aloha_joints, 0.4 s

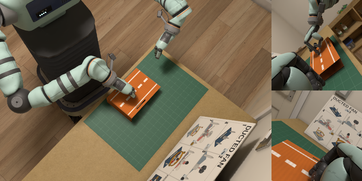R joints 68 28 -61 103 45 -82 102, 533 64 54, 18 30 -94, 95 19 24, 0, tips 18 37 68, 14 42 105, 6 37 62. L joints 26 44 4 108 116 -97 -9, 474 237 76, 12 -28 -95, -39 87 -31, 0, tips 17 -37 67, 15 -39 104, 5 -36 63. Torso joints 225. Base. Camera 866 -196 1186, -27 23 -93, 61 79 1
[0.455, 0.760, 0.077, 1.891, 2.030, -1.686, -0.164, 0.00, 0.017, -0.037, 0.067, 0.015, -0.039, 0.104, 0.005, -0.036, 0.063, 1.195, 0.497, -1.071, 1.803, 0.793, -1.429, 1.785, 0.00, 0.018, 0.037, 0.068, 0.014, 0.042, 0.105, 0.006, 0.037, 0.062, 0.225, 0.000, 0.000, 0.000]

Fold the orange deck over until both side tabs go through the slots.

[0.456, 0.760, 0.076, 1.893, 2.030, -1.685, -0.162, 0.00, 0.018, -0.038, 0.068, 0.014, -0.040, 0.104, 0.005, -0.036, 0.063, 1.191, 0.502, -1.071, 1.809, 0.792, -1.429, 1.785, 0.00, 0.018, 0.037, 0.068, 0.014, 0.040, 0.104, 0.005, 0.037, 0.062, 0.225, 0.000, 0.000, 0.000]
